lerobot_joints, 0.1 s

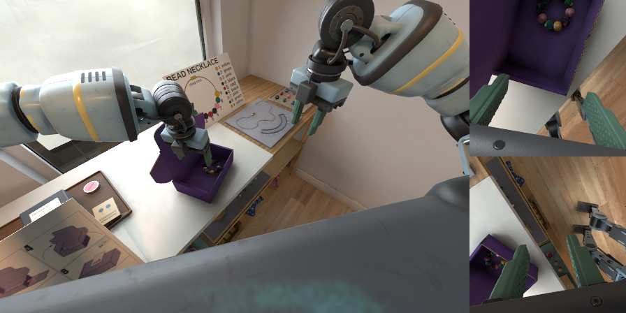R joints 101 52 -67 112 -82 111 -49, 407 -261 1151, -1 -1 -100, -94 -35 1, 43. L joints 112 18 -105 95 -87 73 47, 472 32 1018, 10 -5 -99, -48 -87 -1, 86. Torso joints 499. Base. Head -13 49. Camera 115 -17 1420, 64 -14 -76, -22 -98 0
{"right_j1.pos": 101.1, "right_j2.pos": 52.1, "right_j3.pos": -67.5, "right_j4.pos": 112.3, "right_j5.pos": -81.5, "right_j6.pos": 110.9, "right_j7.pos": -48.7, "right_grip.pos": 39, "left_j1.pos": 111.8, "left_j2.pos": 17.5, "left_j3.pos": -105.1, "left_j4.pos": 94.6, "left_j5.pos": -86.7, "left_j6.pos": 73.0, "left_j7.pos": 47.2, "left_grip.pos": 78, "t1.pos": 498.8, "forward.pos": 0.0, "left.pos": 0.0, "turn_left.pos": 0.0, "pan.pos": -12.6, "tilt.pos": 49.3}

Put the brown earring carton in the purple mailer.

{"right_j1.pos": 101.2, "right_j2.pos": 52.1, "right_j3.pos": -67.5, "right_j4.pos": 112.3, "right_j5.pos": -81.6, "right_j6.pos": 111.0, "right_j7.pos": -48.6, "right_grip.pos": 39, "left_j1.pos": 116.4, "left_j2.pos": 25.7, "left_j3.pos": -104.3, "left_j4.pos": 108.1, "left_j5.pos": -84.8, "left_j6.pos": 75.4, "left_j7.pos": 55.3, "left_grip.pos": 75, "t1.pos": 498.9, "forward.pos": -0.1, "left.pos": 0.1, "turn_left.pos": 0.0, "pan.pos": -12.6, "tilt.pos": 49.2}
